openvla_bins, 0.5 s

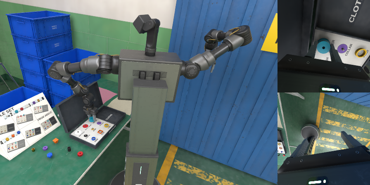R 532 -179 1497, -8 87 49, 100 6 6, 110. L -392 215 1548, -2 80 60, 90 28 -33, 40. Base. Camera 1845, 8 -86 -50

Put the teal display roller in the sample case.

128 128 128 128 128 128 255 128 129 129 128 128 128 90 128 128 128
